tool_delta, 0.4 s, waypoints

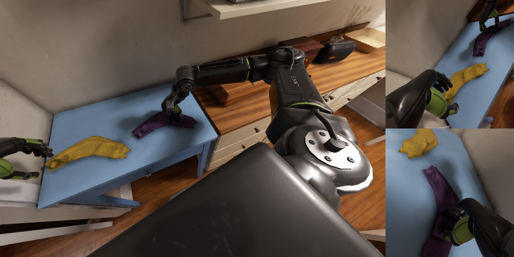R -83 482 378, 21 98 -8, -91 22 36, 31, tips 15 25 124, 21 70 125, 4 72 125, -13 68 122, -27 71 110. L -427 355 113, -1 100 0, -1 0 -100, 41, tips 15 -19 124, 21 -75 125, 4 -74 125, -13 -75 122, -28 -77 109. Base. Camera 640, 0 84 54, 100 0 0

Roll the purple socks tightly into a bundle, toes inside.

R500530490462500500482t501516496i500494499m500496500r500498500l500498500 L500500500500500500500t500501500i500500500m500500500r500500500 B500500500
